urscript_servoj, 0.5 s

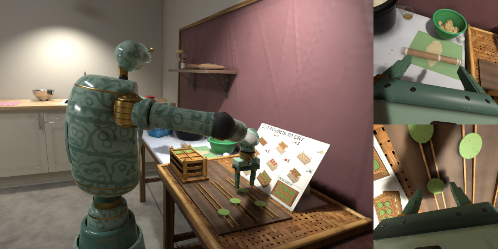R joints 95 36 -107 77 -113 83 107, 566 -249 80, -1 -1 -100, -100 0 1, 66. L joints 39 98 -52 136 39 -50 -90, 461 403 204, 77 4 -64, 5 -100 -1, 110. Torso joints 289. Base. Camera -45 -1102 563, 35 91 -21, 93 -35 3
servoj([1.6524, 0.6280, -1.8736, 1.3392, -1.9746, 1.4573, 1.8697]) # right
rq_move(103) # right
servoj([0.6783, 1.7055, -0.9122, 2.3656, 0.6738, -0.8795, -1.5746]) # left
rq_move(0) # left
set_torso([0.289])
set_base([0.000, 0.000, 0.0000])

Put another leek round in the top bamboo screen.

servoj([1.6055, 0.6111, -1.8714, 1.3049, -1.9814, 1.4178, 1.8764]) # right
rq_move(154) # right
set_base([0.000, 0.000, 0.0004])
